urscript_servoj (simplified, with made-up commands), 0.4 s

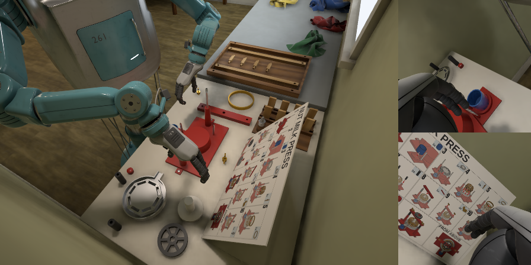R joints 77 24 -80 78 -133 63 -132, 612 -97 996, 0 0 -100, 98 19 0, 96, tips 15 -12 123, 21 106 124, 4 106 125. L joints 23 44 -38 124 65 -72 -31, 333 135 923, 1 2 -100, -16 99 1, 61, tips 15 -9 125, 21 -84 125, 4 -84 125. Torso joints 381. Base. Camera 862 -243 1482, -49 39 -78, 68 73 -6
right: servoj([1.3420, 0.4157, -1.3877, 1.3602, -2.3163, 1.1043, -2.3025])
right: rq_move(0)
right: set_thumb([0.015, -0.012, 0.123])
right: set_index([0.021, 0.106, 0.124])
right: set_middle([0.004, 0.106, 0.125])
left: servoj([0.3958, 0.7753, -0.6699, 2.1601, 1.1302, -1.2549, -0.5367])
left: rq_move(94)
left: set_thumb([0.015, -0.009, 0.125])
left: set_index([0.021, -0.084, 0.125])
left: set_middle([0.004, -0.084, 0.125])
set_torso([0.381])
set_base([0.000, 0.000, 0.0000])

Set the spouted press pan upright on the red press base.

right: servoj([1.3783, 0.4292, -1.4241, 1.3869, -2.3008, 1.0997, -2.2725])
left: servoj([0.4266, 0.7857, -0.6465, 2.2122, 1.1531, -1.2973, -0.4913])
left: rq_move(92)
left: set_thumb([0.015, -0.008, 0.125])
left: set_index([0.021, -0.085, 0.125])
set_torso([0.361])
